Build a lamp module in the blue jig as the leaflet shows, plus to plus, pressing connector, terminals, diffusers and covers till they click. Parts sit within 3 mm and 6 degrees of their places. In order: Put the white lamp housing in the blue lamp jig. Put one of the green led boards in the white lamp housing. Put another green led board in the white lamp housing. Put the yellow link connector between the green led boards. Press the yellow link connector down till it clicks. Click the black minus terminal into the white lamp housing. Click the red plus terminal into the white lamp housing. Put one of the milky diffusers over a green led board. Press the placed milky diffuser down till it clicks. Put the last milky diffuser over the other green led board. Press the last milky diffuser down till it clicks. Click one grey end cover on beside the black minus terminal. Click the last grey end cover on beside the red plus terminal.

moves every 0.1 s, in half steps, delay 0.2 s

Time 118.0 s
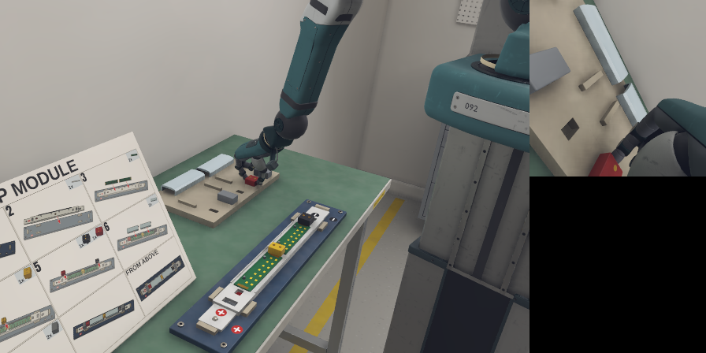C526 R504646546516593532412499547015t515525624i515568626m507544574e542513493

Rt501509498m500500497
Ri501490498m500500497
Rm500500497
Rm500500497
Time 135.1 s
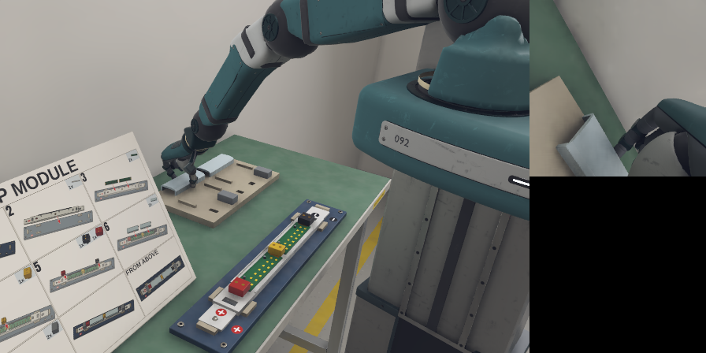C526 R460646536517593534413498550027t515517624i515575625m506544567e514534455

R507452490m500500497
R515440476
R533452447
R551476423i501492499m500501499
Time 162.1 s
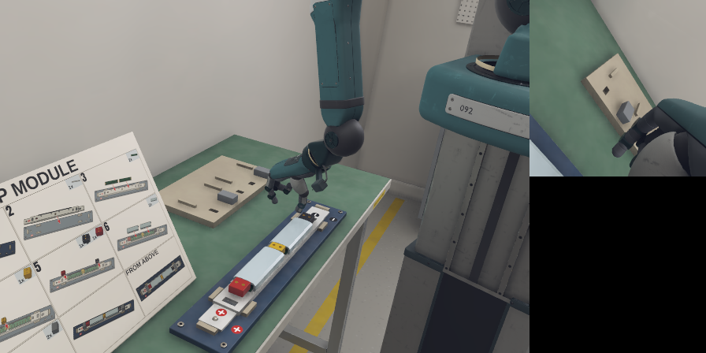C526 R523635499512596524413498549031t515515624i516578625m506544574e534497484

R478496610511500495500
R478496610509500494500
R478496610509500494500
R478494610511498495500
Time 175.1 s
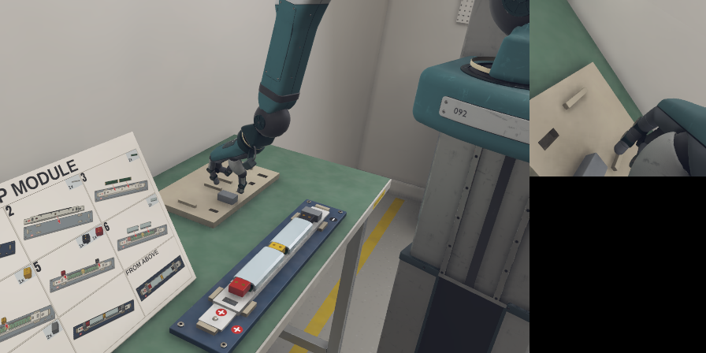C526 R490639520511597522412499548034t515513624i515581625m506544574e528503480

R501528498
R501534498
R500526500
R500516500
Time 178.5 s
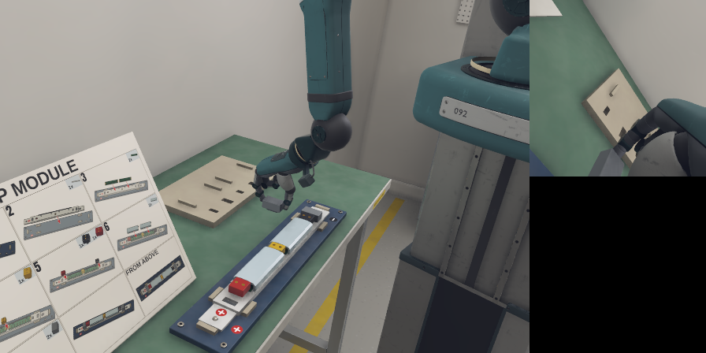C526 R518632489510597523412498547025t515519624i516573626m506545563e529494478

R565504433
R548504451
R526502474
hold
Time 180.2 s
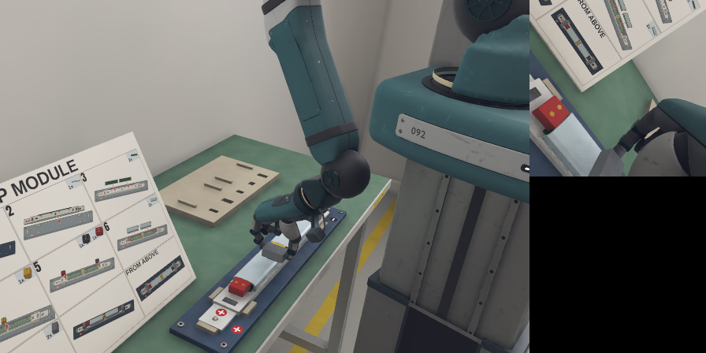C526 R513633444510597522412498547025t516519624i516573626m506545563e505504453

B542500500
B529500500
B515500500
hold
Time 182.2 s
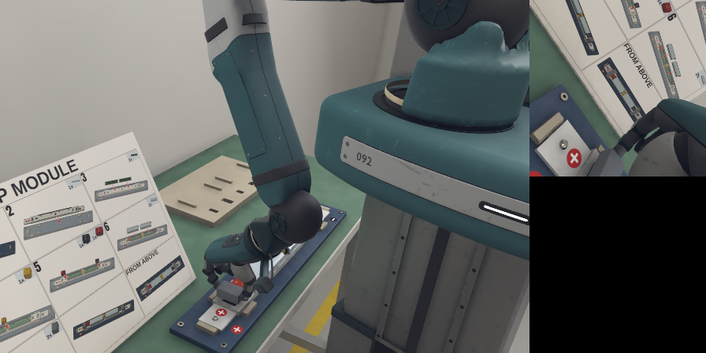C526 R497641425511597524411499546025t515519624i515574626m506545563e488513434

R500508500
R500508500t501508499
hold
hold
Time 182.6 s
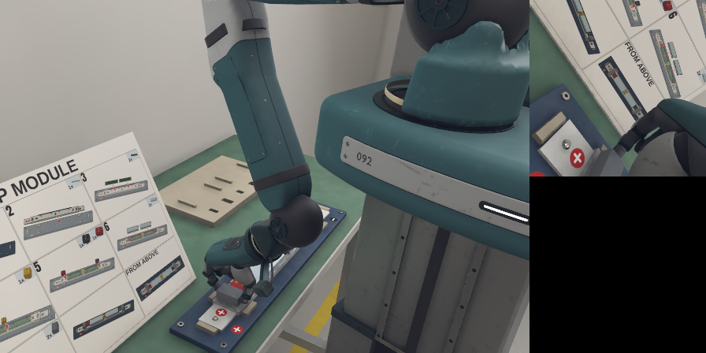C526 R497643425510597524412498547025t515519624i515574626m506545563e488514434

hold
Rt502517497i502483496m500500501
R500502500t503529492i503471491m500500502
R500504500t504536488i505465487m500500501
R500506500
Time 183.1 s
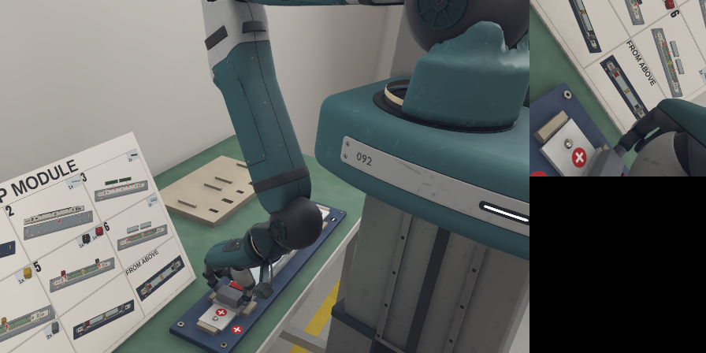C526 R497643425510597524412498547024t516520624i516573625m506545563e488515434

R500510500t503536488i506465487m500500499
R500514500
R500518500m500500499
R498520499500500500500
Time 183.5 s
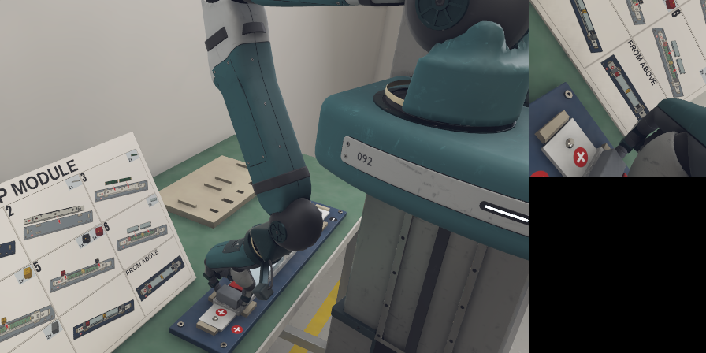C526 R497644425510597524412498547023t516521624i514573625m506545564e488515434

hold
R497518498
R497510498
R497502498
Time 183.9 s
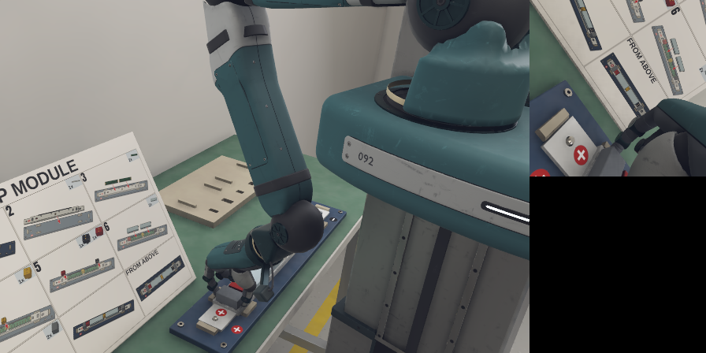C526 R497644426510597524412497548023t516521624i520573626m506545563e489516435

R497498498
R497494498
R498494496
hold
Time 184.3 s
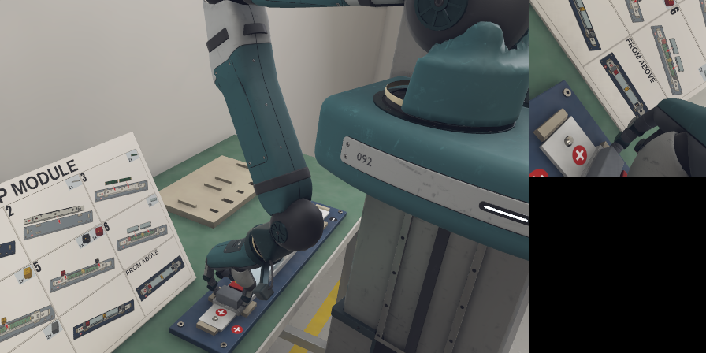C526 R497644426510597524412498548023t517521624i521573626m506545563e489516435

hold
hold
R497502498t500519496i499481495
R497506498t499500500i500499500
R497506498t500498500i501502500
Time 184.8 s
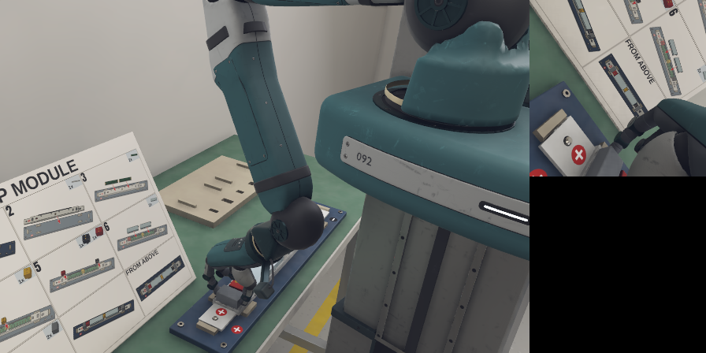C526 R497643426510597524412498548023t518521624i521573626m506545563e489515435

R497502498t500497500i501504500
R498494499t500489500i500511500m500499503
R498482499t499476499i497524500m500500506
R500466500t498470498i496527498m500500506
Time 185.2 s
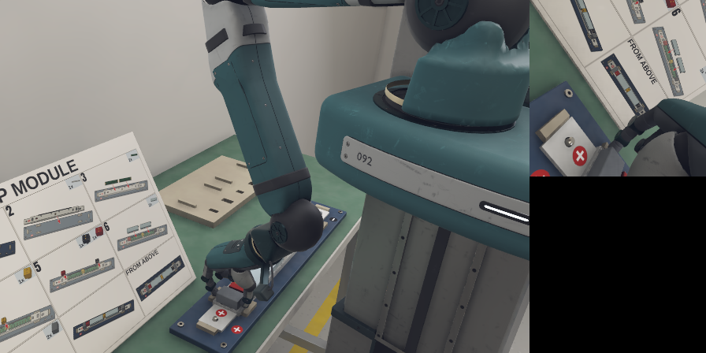C526 R497644425510597524412498547029t518517624i521576626m506545563e489516435

R501454498t498479498i496519497m500500506
R500448500t499491499i497508498m500499505
R500446500i498502499m500499504
R500446500
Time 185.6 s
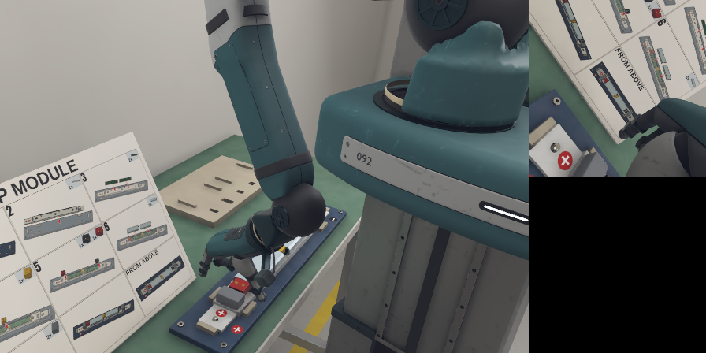C526 R497636425510597524412498547072t516487623i517605624m506544571e488510435

R500446500
R500450500m500500501
R500458500
R500474500
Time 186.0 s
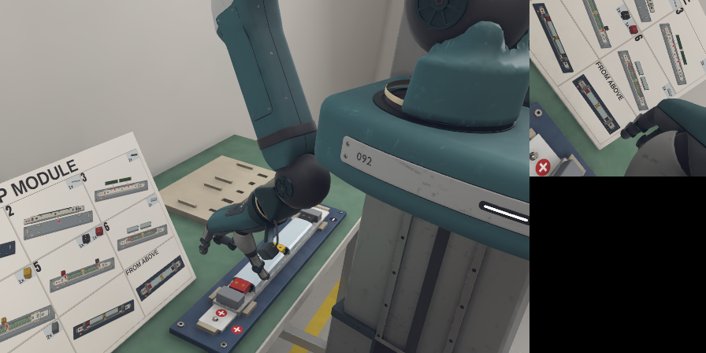C526 R497625425510597524412498547072t516487623i516605624m506543574e489498434

hold
hold
hold
hold
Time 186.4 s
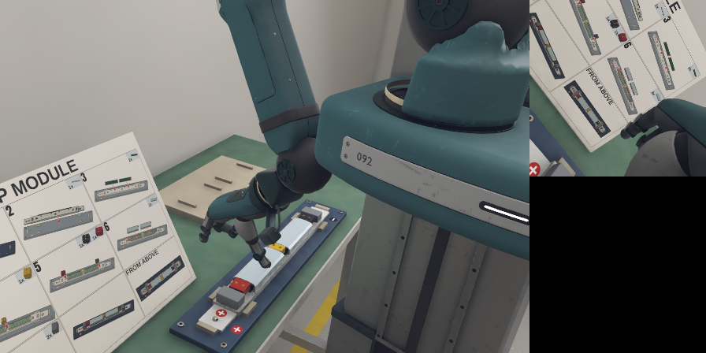C526 R497621425510597524412498547072t516487623i516606624m506543574e490491433

hold
hold
hold
hold
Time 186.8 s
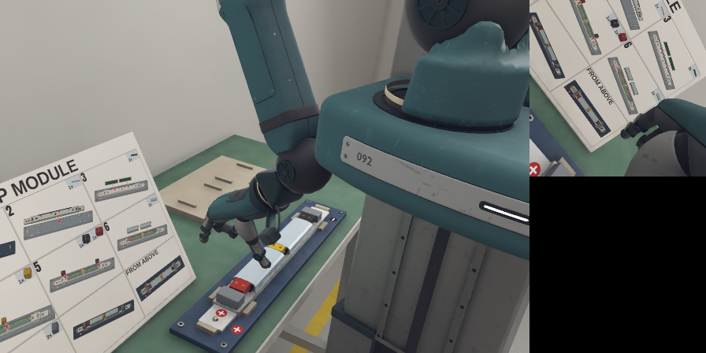C526 R497621425510597524412498547072t516487623i516606624m506543574e490491433

hold
hold
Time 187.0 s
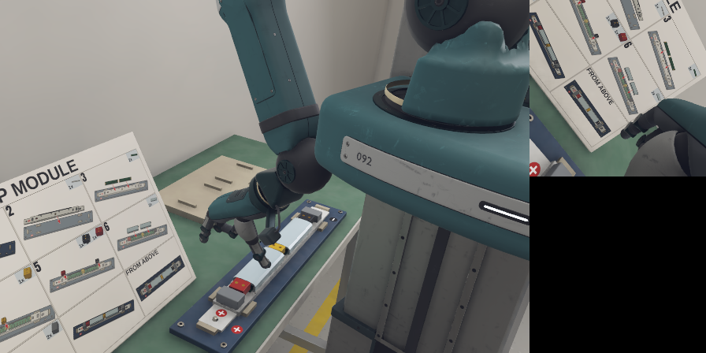C526 R497621425510597524412498547072t516487623i516606624m506543574e490491433

hold
hold
hold
hold
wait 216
done
